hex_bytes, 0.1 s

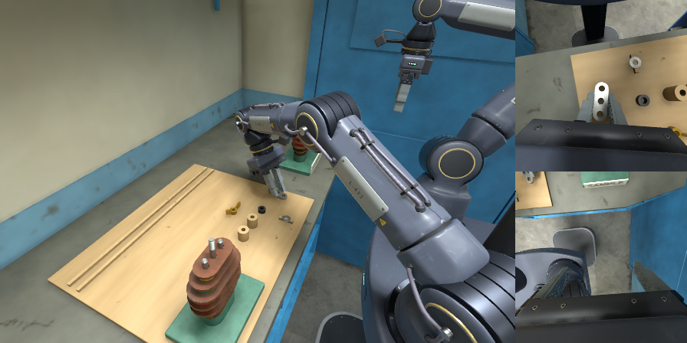R 394 246 724, 0 100 0, 42 0 91, 110. L 70 495 634, 37 87 -34, -67 0 -74, 23. Base. Camera 534, 1 56 83, 100 -2 0

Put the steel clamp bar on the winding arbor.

80080080080080080000089289C77A79E7FD8ACE0A800800800
